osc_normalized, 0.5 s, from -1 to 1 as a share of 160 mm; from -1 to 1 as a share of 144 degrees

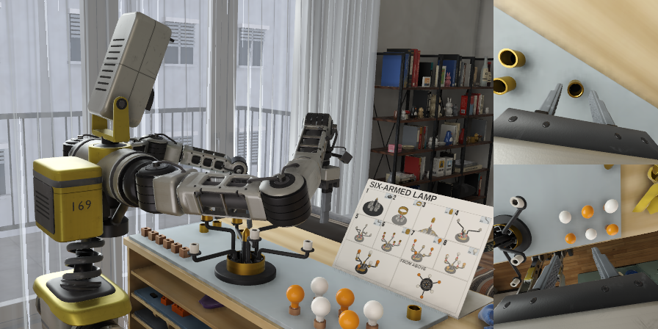R 390 -350 267, 0 0 -100, 3 -100 0, 60. L 615 207 65, 16 6 -99, 32 -95 0, 50. Base. Camera -500 -1215 613, 61 77 -18, 79 -62 3

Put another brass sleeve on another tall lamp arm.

[0.000, 0.000, 0.000, 0.000, 0.000, 0.000, -0.10, -0.001, -0.003, -0.050, -0.001, -0.001, -0.001, 0.09, 0.000, 0.000, 0.000]
